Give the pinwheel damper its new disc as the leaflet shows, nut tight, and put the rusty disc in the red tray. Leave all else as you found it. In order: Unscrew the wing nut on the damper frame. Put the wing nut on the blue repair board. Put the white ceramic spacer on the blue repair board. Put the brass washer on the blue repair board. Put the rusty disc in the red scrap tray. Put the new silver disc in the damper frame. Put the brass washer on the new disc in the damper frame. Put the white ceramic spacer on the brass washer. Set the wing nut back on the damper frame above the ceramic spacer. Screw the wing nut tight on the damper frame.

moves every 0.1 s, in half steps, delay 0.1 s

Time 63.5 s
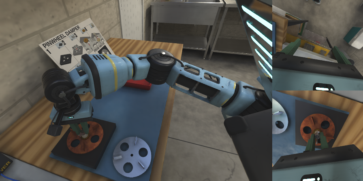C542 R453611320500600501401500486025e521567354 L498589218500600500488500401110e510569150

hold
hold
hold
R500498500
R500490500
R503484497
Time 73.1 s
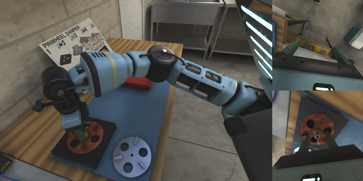C542 R453610320500600500470500595050e522564353 L498590218500600500488500401110e510569150

R500500500500500500460
R500500500500500500467
hold
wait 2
R500498500
R500494500
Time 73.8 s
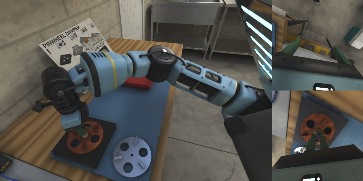C542 R453610320500600500470500595016e522564353 L498589218500600500488500401110e510569150

hold
hold
hold
R500488500
R503474503
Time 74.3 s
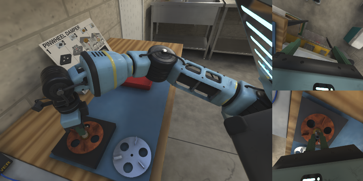C542 R453610320500600500470500595016e522563353 L498590218500600500488500401110e510569150

R511468520500496500500
R522472544500492500500
R536486572500486500500
R544502591500480500500
R547522596500478500500e555514582
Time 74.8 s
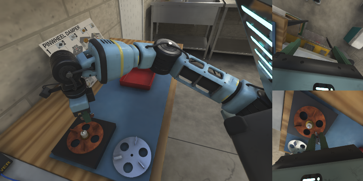C542 R459604332500600501462499593016e527561360 L498590218500600500488500401110e510569150

R544538589500478498500e552516571
R533556569500480498500
R522566546500486500500
R511562524500492500500
R504550509
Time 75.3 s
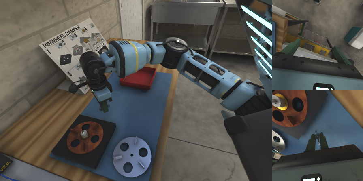C542 R468617350500600500447500585016e539567377 L498589218500600500488500401110e510569150

R500536500
R500524498
R500514500
R500508500
R500504500
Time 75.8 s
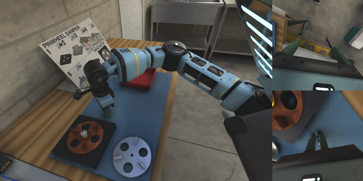C542 R468624350500600500446500584016e539571379 L498589218500600500488500401110e510569150

hold
hold
R500502500500500500524
hold
hold
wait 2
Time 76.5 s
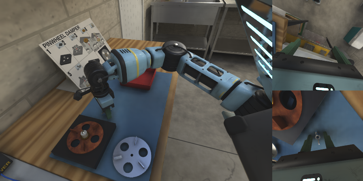C542 R468625350500600500446500584040e539571379 L498590218500600500488500401110e510569150

hold
R498496500
R500490500
R500482500
R500474500
R496454493500496500500
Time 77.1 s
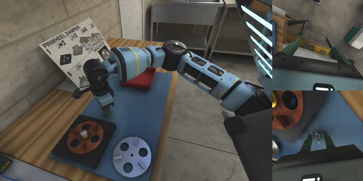C542 R468622351500600500447500584040e539570379 L498589218500600500488500401110e510569150

R489424478500492500500
R477420452500488500500
R462442418500484500500
R452472402502484500500e441476419
R452490402502486500500e445484416
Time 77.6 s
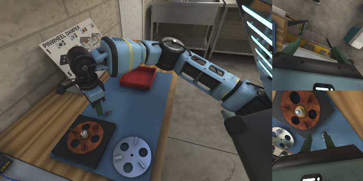C542 R462606338500600500438500579040e533564370 L498589218500600500488500401110e510569150

R460498417500490500500
R468502435
R479502460
R492502481
hold
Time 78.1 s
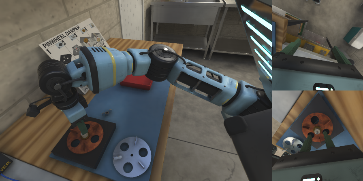C542 R453606320501600501434500575040e522562352 L498590218500600500488500401110e510569150

hold
hold
hold
R500518502
R500538502
R500544502498498500500
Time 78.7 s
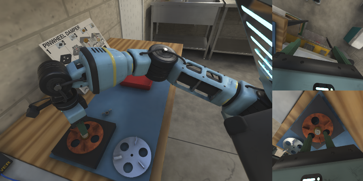C542 R453607320500600500434500575040e522563352 L498589218500600500488500401110e510569150

R500538500
R500526500500500500500
R500514500
hold
hold
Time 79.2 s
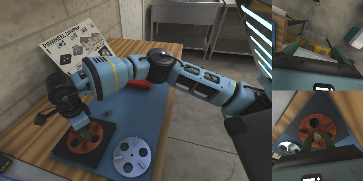C542 R453615320500600500433500575040e522567355 L498589218500600500488500401110e510569150

R500500500500500500460
hold
hold
hold
hold
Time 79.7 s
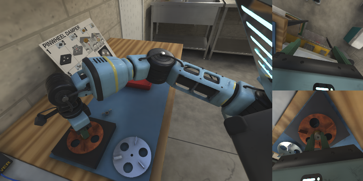C542 R453615320500600500433500575020e522567355 L498589218500600500488500401110e510569150

hold
R500490500
R500480500
R500464500
R499454506
R499454533
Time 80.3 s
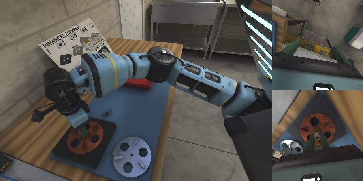C542 R453610320500600500433500575020e522565354 L498590218500600500488500401110e510569150

R498466568
R499486590
R498506603
R498524603
R498536595e520514535
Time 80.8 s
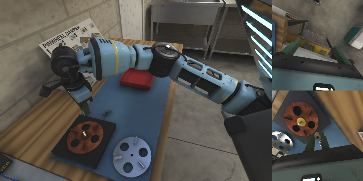C542 R453606341500600500433500575020e525563360 L498589218500600500488500401110e510569150

R498550574
R498558549
R500558527
R498546511
R498532502
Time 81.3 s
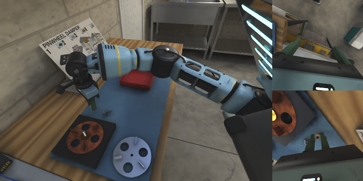C542 R452619356500600500433500575020e528569366 L498590218500600500488500401110e510569150

R500524500
R500516500
R500510500
hold
hold
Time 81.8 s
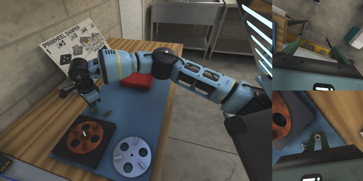C542 R452624356500600500433500574020e528572367 L498589218500600500488500401110e510569150

hold
hold
R500502500500500500520
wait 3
R500496500
R500490500
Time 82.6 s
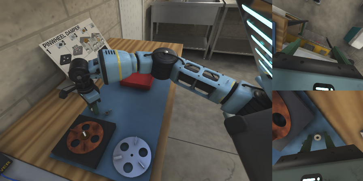C542 R452624356500600500433500574040e528572367 L498589218500600500488500401110e510569150

R500482498
R500474498
R501456494500500500506
R501434485
R500430463
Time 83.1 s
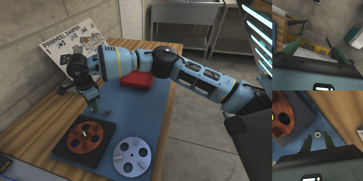C542 R452618356500600500433500575046e528570367 L498590218500600500488500401110e510569150

R502442434
R503464411
R502482403
R503494407
R503500418
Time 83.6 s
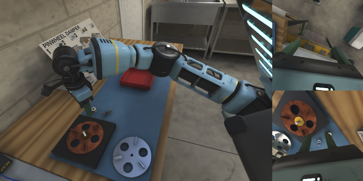C542 R453605337500600500433500575046e525563359 L498589218500600500488500401110e510569150

R502502432
R501500447e493492477
R501500465
hold
hold
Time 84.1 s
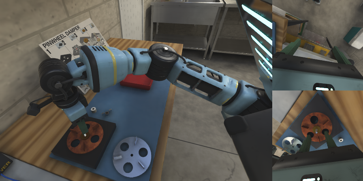C542 R453605321500600500433500575046e522562353 L498590218500600500488500401110e510569150

hold
R500500500
hold
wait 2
R500514500
R500528498
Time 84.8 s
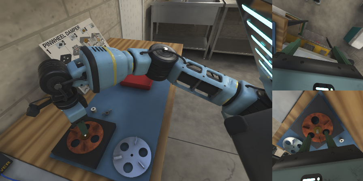C542 R453605321500600500433500575046e522562352 L498589218500600500488500401110e510569150

R500536498
R500536498
R500536500
R500534502
R500526500
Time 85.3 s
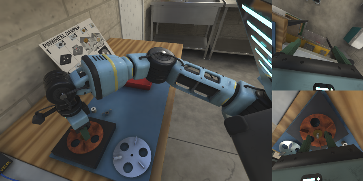C542 R453614320500600500433500575046e522566354 L498589218500600500488500401110e510569150

R500514500
R500504500
hold
R500500500500500500460
R500500500500500500460
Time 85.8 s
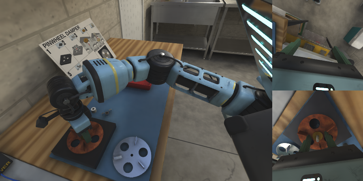C542 R453618320500600500433500575046e522568355 L498589218500600500488500401110e510569150

R500500500500500500460
R500500500500500500490
R500500500500500500490
R500500500500500500490
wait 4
R500488500
R500476500
R500458500
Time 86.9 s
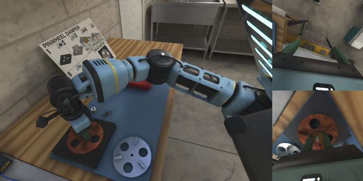C542 R453617320500600500433500575032e522567355 L498590218500600500488500401110e510569150

R505446503
R527450521
R552464544
R575486564
R585504570e571496593
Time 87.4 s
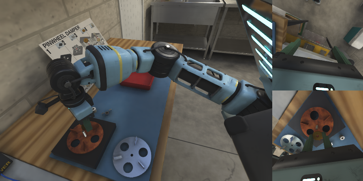C542 R459606325500600500433499575031e526562360 L498590218500600500488500401110e510569150

R585522570
R579534565
R565550554
R545560537
R525558519
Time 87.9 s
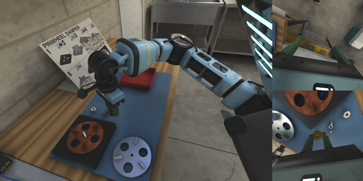C542 R479612342499600500433500575031e545566382 L498589218500600500488500401110e510569150

R510550508
R502536502
R500524500
R500514500
R500510500
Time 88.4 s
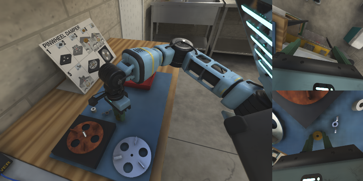C542 R483624344500600500433500574031e548571386 L498589218500600500488500401110e510569150

hold
hold
hold
R500500500500500500516
hold
hold
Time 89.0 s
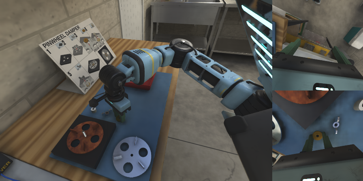C542 R483625344500600500433500575035e548572386 L498589218500600500488500401110e510569150

hold
R500496500
R500488500
R498468498500500500484
R495442497
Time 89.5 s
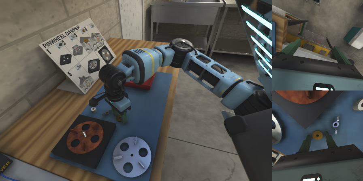C542 R483624344500600500433500575047e548571386 L498590218500600500488500401110e510569150

R478426482e480464476
R450426460e455458450
R430446441500500500500e436466432
R421476437
R429494444
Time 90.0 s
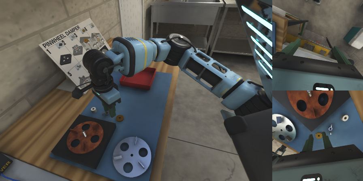C542 R473607337500600500433500575031e539563376 L498590218500600500488500401110e510569150

R443502455
R465502471
R485502489
R496500499
hold
